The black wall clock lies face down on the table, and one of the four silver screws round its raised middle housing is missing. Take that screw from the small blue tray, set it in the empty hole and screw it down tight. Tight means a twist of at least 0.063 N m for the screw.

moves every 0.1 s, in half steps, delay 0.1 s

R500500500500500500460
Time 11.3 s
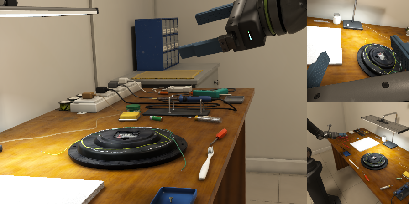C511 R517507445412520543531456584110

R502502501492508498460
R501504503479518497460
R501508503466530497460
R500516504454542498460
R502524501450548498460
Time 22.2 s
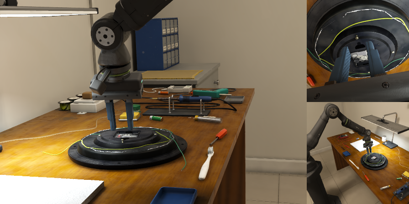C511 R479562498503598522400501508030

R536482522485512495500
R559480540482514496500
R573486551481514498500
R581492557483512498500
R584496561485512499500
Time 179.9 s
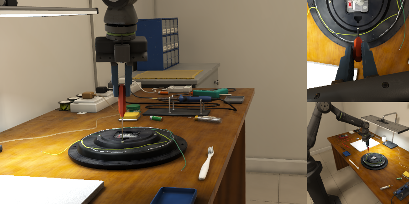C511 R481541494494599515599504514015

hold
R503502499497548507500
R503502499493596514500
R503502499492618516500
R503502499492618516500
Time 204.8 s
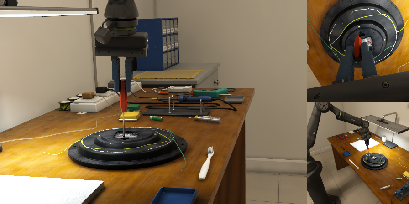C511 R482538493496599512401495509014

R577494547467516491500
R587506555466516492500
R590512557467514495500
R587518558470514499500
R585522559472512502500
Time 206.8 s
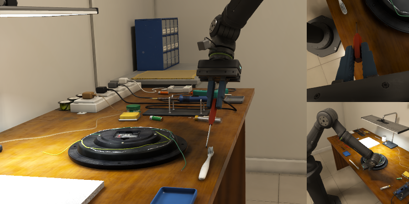C511 R537559531480586453408500540014

R515544534525500490500
R512546530525500490500
R511546528522500491500
R509546522517500493500
R509546518513500495500
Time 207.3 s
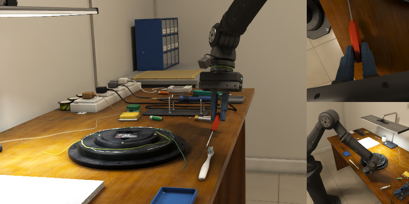C511 R541570540488595471408500540014

R505540512
R505530509
R502518505
R499506502501500498519
R500500500
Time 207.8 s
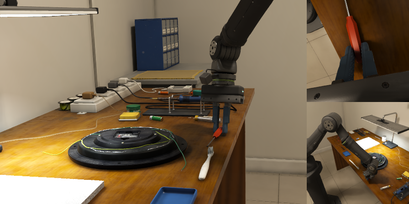C511 R542579543489597476408500540014

hold
hold
hold
hold
hold
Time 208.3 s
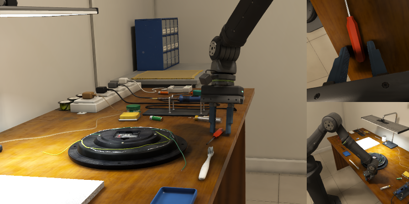C511 R542579543490597476408501540033

hold
R500478500500500500526
R501452498
R503428495505502503500
R506418492513502504500
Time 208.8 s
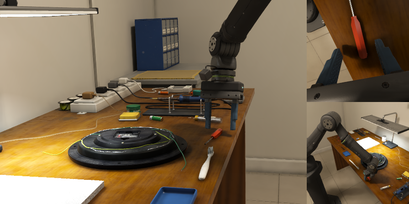C511 R543575543490597477408500540059

R508420493526504506500
R508432493538506509500
R511442492543508512500
R513448491545508513500
R515452487544508510500
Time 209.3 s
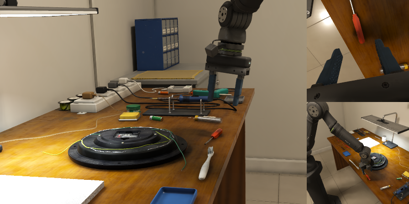C511 R545556540483599502411484542059

R517450479544506510500
R519456476534504508500
R519464474522504506500
R512482484
hold
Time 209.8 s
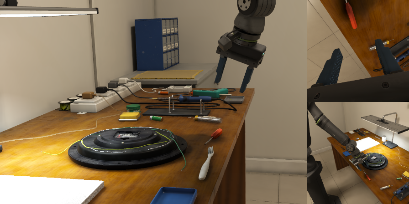C511 R549545535477591534415464538059

R500500500500500500500
hold
hold
hold
hold
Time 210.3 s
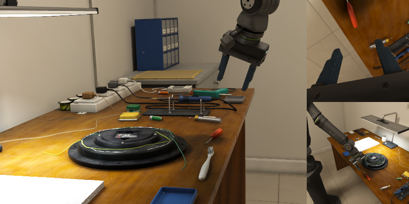C511 R550544534477591535415463538059

hold
hold
hold
hold
hold
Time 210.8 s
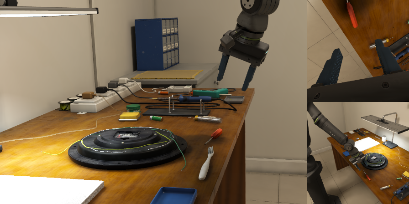C511 R550544534477591535415463538059

done
